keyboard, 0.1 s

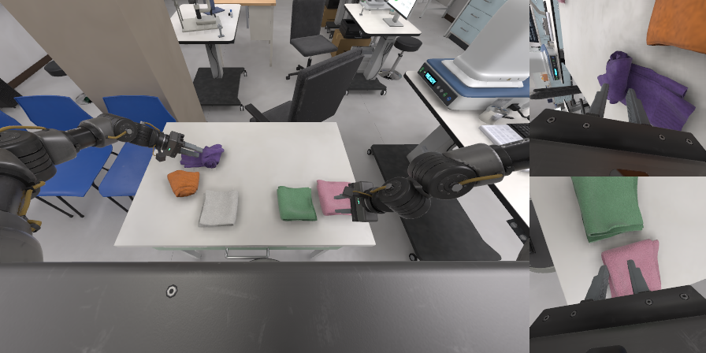R 251 553 239, -31 90 31, 0 -33 94, 34. L -286 581 488, 77 62 13, -63 78 1, 31. Base. Camera 1436, 0 85 53, 100 0 0

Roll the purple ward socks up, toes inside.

L> a1 r2 j1
